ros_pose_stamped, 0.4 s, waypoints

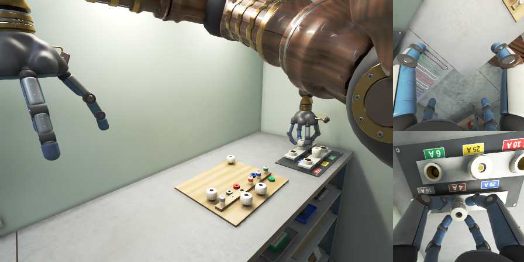R 541 -657 73, 0 0 -100, 77 64 0, 52, tips 0 -36 179, 36 0 179, 0 35 179, -37 0 179. L 578 453 391, 0 0 -100, 0 -100 0, 195, tips 0 110 179, 110 0 179, 0 -110 179, -110 0 179. Base. Camera 95 468 501, 74 -61 -30, -65 -76 -5
right_pose: {position: {x: 0.5413, y: -0.6565, z: 0.0731}, orientation: {x: -0.424, y: -0.906, z: 0.000, w: 0.002}}
right_gripper: {position: 0.0519}
right_thumb: {thumb_x: 0.0000, thumb_y: -0.0360, thumb_z: 0.1788}
right_index: {index_x: 0.0359, index_y: -0.0003, index_z: 0.1788}
right_middle: {middle_x: -0.0003, middle_y: 0.0355, middle_z: 0.1786}
right_ring: {ring_x: -0.0366, ring_y: -0.0002, ring_z: 0.1793}
left_pose: {position: {x: 0.5777, y: 0.4527, z: 0.3914}, orientation: {x: -1.000, y: 0.000, z: 0.001, w: 0.001}}
left_gripper: {position: 0.1954}
left_thumb: {thumb_x: 0.0000, thumb_y: 0.1098, thumb_z: 0.1788}
left_index: {index_x: 0.1098, index_y: 0.0000, index_z: 0.1788}
left_middle: {middle_x: 0.0000, middle_y: -0.1097, middle_z: 0.1788}
left_ring: {ring_x: -0.1097, ring_y: 0.0000, ring_z: 0.1789}
base: {forward: 0.0000, left: 0.0000, turn_left: 0.000}

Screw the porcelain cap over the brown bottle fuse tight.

right_pose: {position: {x: 0.5409, y: -0.6562, z: 0.0733}, orientation: {x: -0.054, y: -0.999, z: -0.001, w: 0.003}}
right_gripper: {position: 0.0524}
right_thumb: {thumb_x: 0.0000, thumb_y: -0.0362, thumb_z: 0.1784}
right_index: {index_x: 0.0363, index_y: -0.0003, index_z: 0.1790}
right_middle: {middle_x: -0.0005, middle_y: 0.0350, middle_z: 0.1783}
right_ring: {ring_x: -0.0365, ring_y: -0.0002, ring_z: 0.1793}
left_pose: {position: {x: 0.5779, y: 0.4535, z: 0.3910}, orientation: {x: -1.000, y: 0.000, z: 0.001, w: 0.000}}
base: {forward: 0.0006, left: 0.0001, turn_left: -0.001}
